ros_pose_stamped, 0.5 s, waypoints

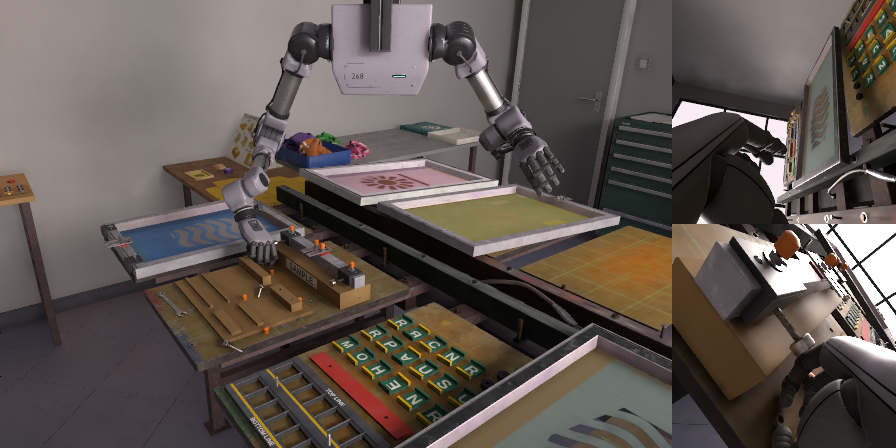R 336 -328 -1, 16 -8 -98, 59 81 3, 7, tips 15 31 108, 22 62 109, 5 43 74, -11 40 66, -27 38 60. L 427 413 282, 42 53 -74, -90 36 -26, 96, tips 15 12 123, 26 -105 124, 5 -106 125, -16 -106 122, -40 -102 103. Base. Camera 1685 23 668, -93 -9 -36, -9 100 0
right_pose: {position: {x: 0.3357, y: -0.3276, z: -0.0013}, orientation: {x: 0.310, y: 0.947, z: -0.013, w: 0.088}}
right_gripper: {position: 0.0073}
right_thumb: {thumb_x: 0.0151, thumb_y: 0.0305, thumb_z: 0.1079}
right_index: {index_x: 0.0223, index_y: 0.0620, index_z: 0.1093}
right_middle: {middle_x: 0.0050, middle_y: 0.0435, middle_z: 0.0741}
right_ring: {ring_x: -0.0113, ring_y: 0.0400, ring_z: 0.0661}
right_little: {little_x: -0.0270, little_y: 0.0376, little_z: 0.0597}
left_pose: {position: {x: 0.4271, y: 0.4133, z: 0.2820}, orientation: {x: -0.558, y: 0.746, z: 0.091, w: 0.351}}
left_gripper: {position: 0.0960}
left_thumb: {thumb_x: 0.0150, thumb_y: 0.0120, thumb_z: 0.1231}
left_index: {index_x: 0.0259, index_y: -0.1054, index_z: 0.1244}
left_middle: {middle_x: 0.0050, middle_y: -0.1062, middle_z: 0.1253}
left_ring: {ring_x: -0.0161, ring_y: -0.1063, ring_z: 0.1217}
left_little: {little_x: -0.0397, little_y: -0.1020, little_z: 0.1032}
base: {forward: 0.0000, left: 0.0000, turn_left: 0.000}

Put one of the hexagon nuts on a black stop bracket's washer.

right_pose: {position: {x: 0.3343, y: -0.3278, z: -0.0024}, orientation: {x: 0.310, y: 0.947, z: -0.014, w: 0.087}}
right_gripper: {position: 0.0000}
right_thumb: {thumb_x: 0.0152, thumb_y: 0.0370, thumb_z: 0.1084}
right_index: {index_x: 0.0214, index_y: 0.0548, index_z: 0.1095}
right_middle: {middle_x: 0.0050, middle_y: 0.0438, middle_z: 0.0743}
right_ring: {ring_x: -0.0113, ring_y: 0.0404, ring_z: 0.0661}
right_little: {little_x: -0.0269, little_y: 0.0382, little_z: 0.0591}
left_pose: {position: {x: 0.4269, y: 0.4133, z: 0.2820}, orientation: {x: -0.558, y: 0.746, z: 0.091, w: 0.351}}
base: {forward: 0.0000, left: -0.0001, turn_left: 0.000}
